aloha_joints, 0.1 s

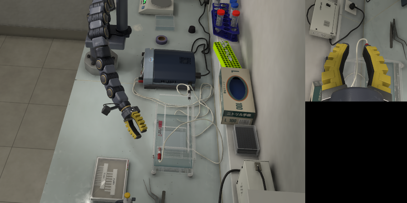R joints -32 19 19 20 -56 -10 -94, 626 231 1043, 78 56 -29, 0 -46 -89, 25. Camera 1556 280 2105, -71 -1 -70, -5 100 4
[-0.564, 0.324, 0.336, 0.342, -0.975, -0.183, -1.639, 0.28]

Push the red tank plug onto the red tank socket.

done
